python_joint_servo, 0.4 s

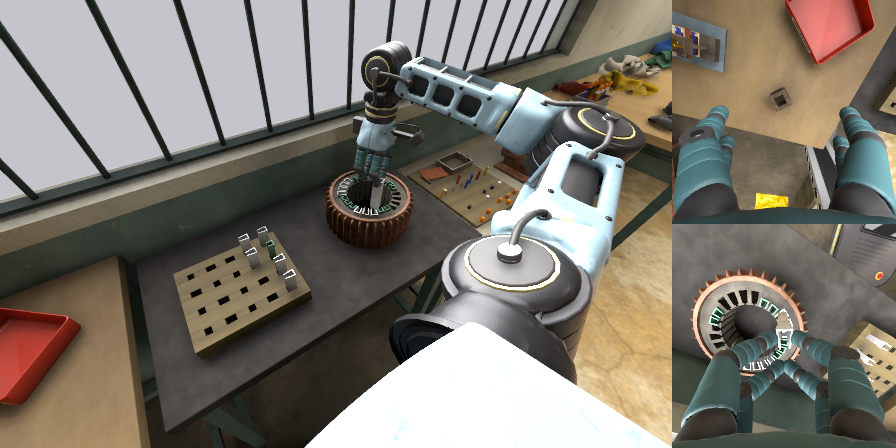R joints 69 95 -61 101 -85 97 85, 379 -498 214, 0 3 -100, -20 98 3, 10, tips 18 -12 131, 19 14 131, -19 5 130, -19 -6 130. L joints 119 52 -108 86 -73 97 -57, 510 294 287, 0 0 -100, 0 -100 0, 112, tips 19 66 131, 19 -66 131, -19 -66 131, -19 66 131. Torso joints 651. Base. Head -49 46. Camera 106 -62 592, 45 -52 -72, -75 -66 0
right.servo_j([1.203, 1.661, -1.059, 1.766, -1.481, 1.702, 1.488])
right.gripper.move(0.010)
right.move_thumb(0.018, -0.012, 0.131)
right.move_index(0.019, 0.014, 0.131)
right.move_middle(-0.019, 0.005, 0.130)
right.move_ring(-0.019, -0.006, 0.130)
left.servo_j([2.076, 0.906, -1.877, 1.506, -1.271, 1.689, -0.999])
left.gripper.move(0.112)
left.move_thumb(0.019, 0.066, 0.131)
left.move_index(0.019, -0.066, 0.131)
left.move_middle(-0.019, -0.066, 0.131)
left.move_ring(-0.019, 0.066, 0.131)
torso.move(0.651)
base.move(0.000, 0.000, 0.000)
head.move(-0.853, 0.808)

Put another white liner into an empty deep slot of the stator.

right.servo_j([1.236, 1.718, -1.144, 1.629, -1.485, 1.662, 1.508])
right.gripper.move(0.000)
right.move_thumb(0.018, -0.003, 0.127)
right.move_index(0.019, -0.001, 0.125)
right.move_middle(-0.019, -0.007, 0.124)
right.move_ring(-0.019, 0.006, 0.124)
head.move(-0.851, 0.807)
